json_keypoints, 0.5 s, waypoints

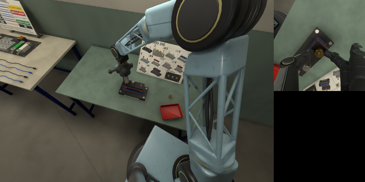R 374 580 144, 0 0 -100, 60 80 0, 28, tips 0 -27 176, 30 104 173, 0 24 178, -30 108 170. Camera -3 240 821, 43 27 -86, 53 -85 0
{"arm": {"points": [373.8, 579.3, 264.3, 359.5, 560.4, 144.3, 388.0, 598.6, 144.4], "thumb": [0.0, -26.8, 175.8], "index": [30.3, 103.9, 172.8], "middle": [0.0, 24.1, 177.9], "ring": [-30.3, 107.6, 170.3]}}

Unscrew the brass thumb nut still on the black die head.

{"arm": {"points": [374.3, 578.6, 264.3, 346.5, 580.1, 144.3, 401.9, 577.8, 144.2], "thumb": [0.0, -30.8, 175.8], "index": [30.3, 113.0, 166.8], "middle": [0.0, 28.1, 177.9], "ring": [-30.3, 117.7, 163.2]}}
